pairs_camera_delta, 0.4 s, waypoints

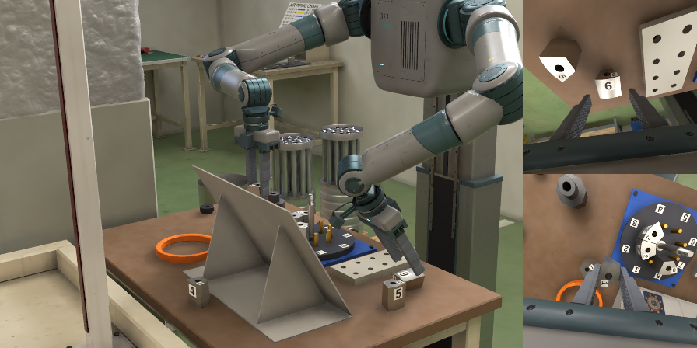R -7 42 1949, 3 96 28, 66 19 -73, 38. L 325 196 1659, 51 75 43, -39 -24 89, 75. Base. Camera 725, -3 -96 -28

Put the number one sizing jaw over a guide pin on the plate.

R: position x=+42 y=+6 z=-36 rotation rx=-0.7 ry=-28.3 rz=-8.3 grip=-10 | L: position x=+0 y=+0 z=+0 | base forward=+0 left=+0 turn_left=+0.0
